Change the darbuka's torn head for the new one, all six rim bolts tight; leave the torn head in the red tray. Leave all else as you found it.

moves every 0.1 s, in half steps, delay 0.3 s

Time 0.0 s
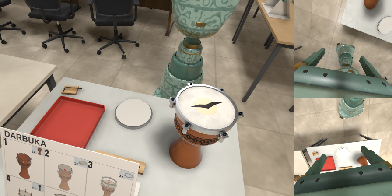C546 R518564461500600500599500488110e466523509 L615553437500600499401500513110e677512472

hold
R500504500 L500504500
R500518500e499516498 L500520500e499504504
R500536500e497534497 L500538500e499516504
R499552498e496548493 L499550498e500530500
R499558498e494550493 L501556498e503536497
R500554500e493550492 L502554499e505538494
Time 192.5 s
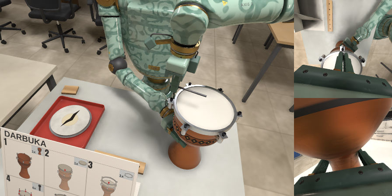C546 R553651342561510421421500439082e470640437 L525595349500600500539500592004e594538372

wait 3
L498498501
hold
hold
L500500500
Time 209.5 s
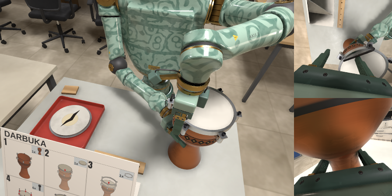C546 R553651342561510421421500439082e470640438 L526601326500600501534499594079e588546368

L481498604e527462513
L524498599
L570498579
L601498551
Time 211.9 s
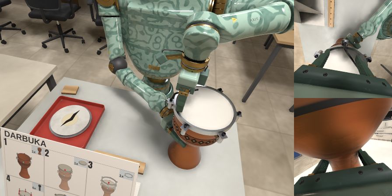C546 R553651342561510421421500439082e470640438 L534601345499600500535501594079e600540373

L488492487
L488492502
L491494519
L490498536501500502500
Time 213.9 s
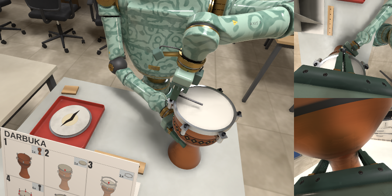C546 R553651342561510421421500439082e470640438 L526601349487599505536500593004e601544372

L496500499488588487500e472510490
L496500499490588495500
L496500499498582499500
L498500499500552500500
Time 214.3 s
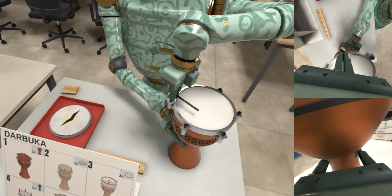C546 R553651342561510421421500439082e470640438 L525601348498600503573500568004e596545370

L498500501500522500500
hold
hold
L501500502500488500500
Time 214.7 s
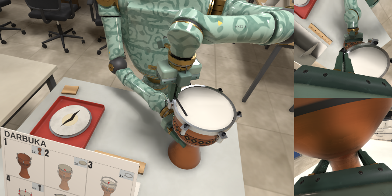C546 R553651342561510421421500439082e470640438 L525601348500600501596500528005e594549368

L502498501500478500500
L502492501500478500500
L501486502500486500500
L501488502500492500500
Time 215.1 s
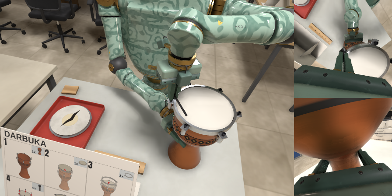C546 R553651342561510421421500439082e470640438 L525601348500600500595500532004e594549368

hold
hold
L502490499500484500500
L506482500500464500500
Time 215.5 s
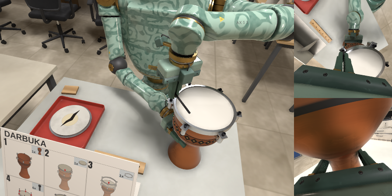C546 R553651342561510421421500439082e470640438 L525599348500600500591500541004e594547369

L522482498499436498500
L542488494499416498500
L553492490500402500500e540460528
L557496489500398500500e540462530
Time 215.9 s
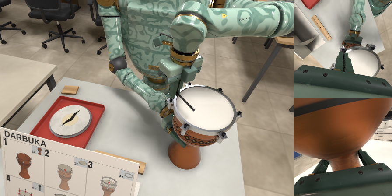C546 R553651342561510421421500439082e470640438 L526597348500600501583500556004e595545370

L555498490499394498500e535470527
L557498489499394498500e535474527
L557498489501394498500
L557496489500396500500
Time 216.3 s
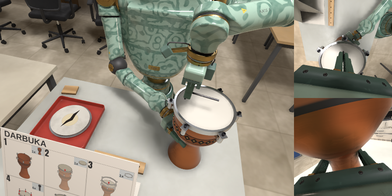C546 R553651342561510421421500439082e470640437 L537596346499600500526500596004e602537375

L555498490500396500500e536492523
L555498490499396498500e538508516
L555498490501394498500e539520511
L555498490499394498500e539520513
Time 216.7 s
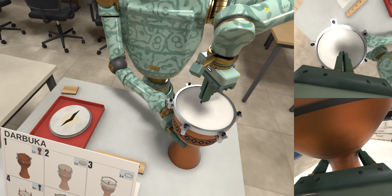C546 R553651342561510421421500439082e470640438 L549596343499600500452500588004e609532380

L558498491499394498500e538518516
L558498491499396498500e534514517
L555498490500396500500e534516517
L553498488500398500500e528510517
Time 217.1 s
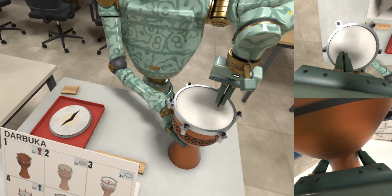C546 R553651342561510421421500439082e470640438 L560596341500600500405500530004e618535383

L544504493499410498500e525514513
L532512495499426498500e517514507
L518514497499450498500e508514500
L506510500500468500500e508514500
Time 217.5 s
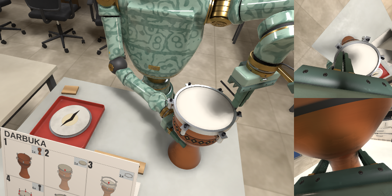C546 R553651342561510421421500439082e470640438 L572595338499600500409499458004e625538387

L501506502e503512497
L501502502500496500500
hold
L498498501
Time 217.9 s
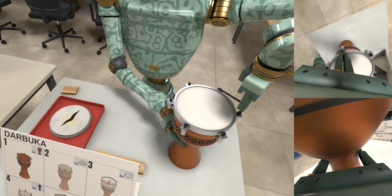C546 R553651342561510421421500439082e470640438 L575598338500600500428500431004e628542388

hold
L501500504
L504502505
L504504505
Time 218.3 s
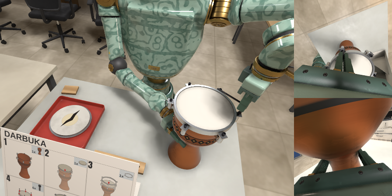C546 R553651342561510421421500439082e470640437 L575598338500600500428500431004e628542388

L501506504
L501506502
hold
L501506502
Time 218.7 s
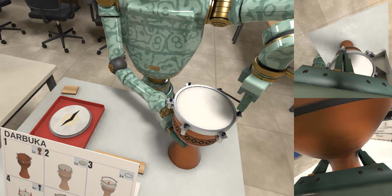C546 R553651342561510421421500439082e470640437 L575599338500600500428500431004e628542388

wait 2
L501500502501518502500
L501496502501534502500
L501500502500528500500
L501504502
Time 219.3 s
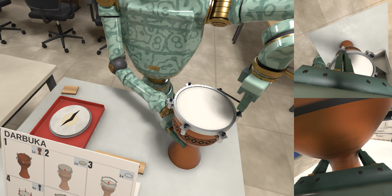C546 R553651342561510421421500439082e470640437 L575599339500600499427500431004e628542388

L499504502
hold
hold
L499498502
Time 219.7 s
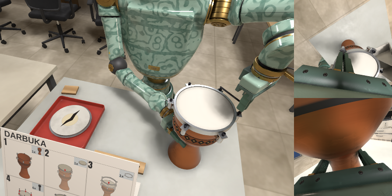C546 R553651342561510421421500439082e470640437 L576599339500600499417500444004e629544388

L497496505
L497498503
L499504502
hold
L501504502
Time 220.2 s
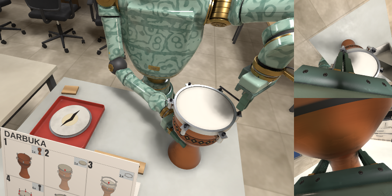C546 R553651342561510421421500439082e470640437 L575599339500600499417500444004e629543388

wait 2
L503498497
L505496494
L503498497
L502504499500502500500
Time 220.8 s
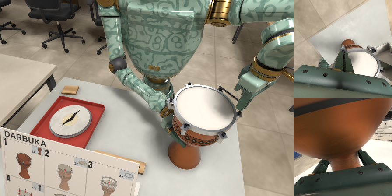C546 R553651342561510421421500439082e470640437 L575599339500600499417499444004e629544388

L500506500
hold
hold
L497498503
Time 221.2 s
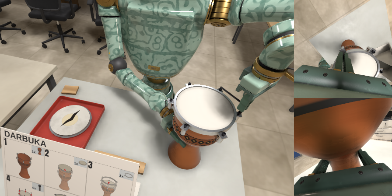C546 R553651342561510421421500439082e470640437 L576599338500600499417500444004e629544388

L495496504
L495498504
L499504502
hold
L500504500
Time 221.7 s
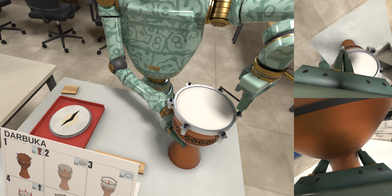C546 R553651342561510421421500439082e470640437 L575599339500600500417500444004e629543388

hold
hold
L504498501
L509496502
L507498502
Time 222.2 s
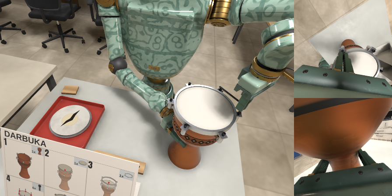C546 R553651342561510421421500439082e470640437 L575599339500600499417500444004e628543388

L502504501
L500506500
hold
hold
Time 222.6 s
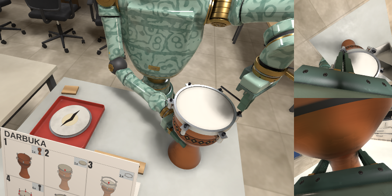C546 R553651342561510421421500439082e470640437 L576599339500600499417500444004e629544388

L498498499
L495496497
L495498497
L498504501
L500506500
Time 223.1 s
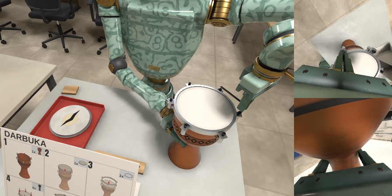C546 R553651342561510421421500439082e470640437 L576599339500600500417500444004e629544388

hold
hold
L501498504
L502496508
L502498508
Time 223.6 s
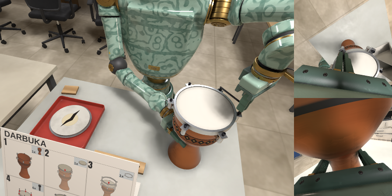C546 R553651342561510421421500439082e470640437 L575599338500600499417500444004e628544388

L501504504
L501506502
hold
hold
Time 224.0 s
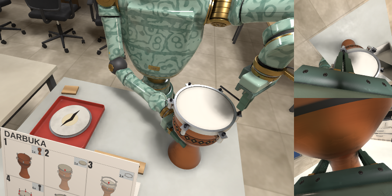C546 R553651342561510421421500439082e470640438 L576599339500600499417500444004e629544388

L502498501502518499500
L502496501502534499500
L500500500500528500500
L500506500500512500500
hold
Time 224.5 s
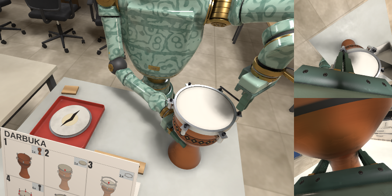C546 R553651342561510421421500439082e470640437 L576599339500600499415500448004e629544388

hold
L501500502500518500500
L501496502500534500500
L501498502500528500500
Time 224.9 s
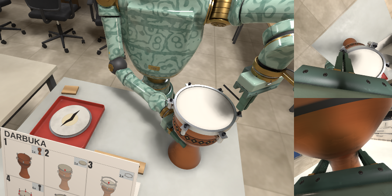C546 R553651342561510421421500439082e470640437 L576599339500600500409500459004e629545388

L501504502
L501506502500502500500
hold
hold
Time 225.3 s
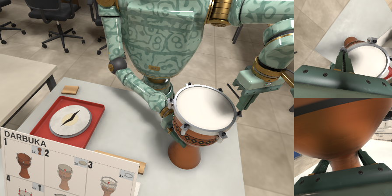C546 R553651342561510421421500439082e470640437 L576599339500600500403500475004e630546388

L501500502500518500500
L502496501500536500500
L502498501502528499500
L500504500502510499500
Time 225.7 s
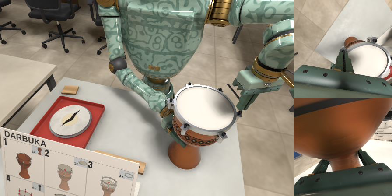C546 R553651342561510421421500439082e470640437 L576599339500600499403500477004e630546388

L498506501500502500500
hold
hold
L501498502500518500500
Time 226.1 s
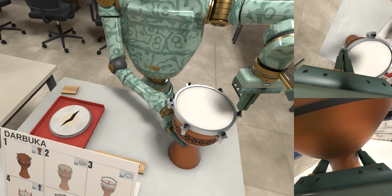C546 R553651342561510421421500439082e470640437 L576599339500600500400500493004e630547387

L502496501500534500500
L500500500500528500500
L500504500
L500504500500502500500
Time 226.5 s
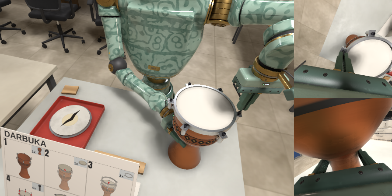C546 R553651342561510421421500439082e470640437 L576599339500600500400500502004e630548388

hold
hold
L502498506
L502496508
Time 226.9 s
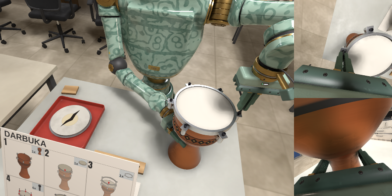C546 R553651342561510421421500439082e470640437 L576599339500600500401500511004e630549387

L500500508
L499504504
L499506502
hold
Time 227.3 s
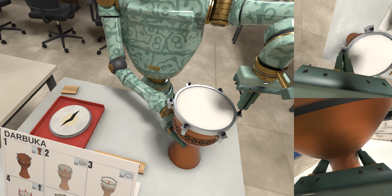C546 R553651342561510421421500439082e470640437 L577599340500600500401500510004e631549388

hold
L499500498
L499496496
L499500496
L499504498
L500506500
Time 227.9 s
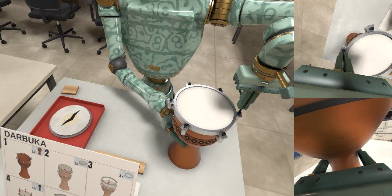C546 R553651342561510421421500439082e470640437 L576599340500600499401500510004e631549388

hold
hold
L501498502502510499500
L502496501502518499500
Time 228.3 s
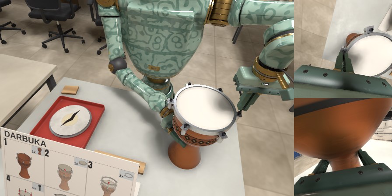C546 R553651342561510421421500439082e470640437 L576599339500600499401500510004e631549387

L500498500500514500500
L500504500
L501506502
hold
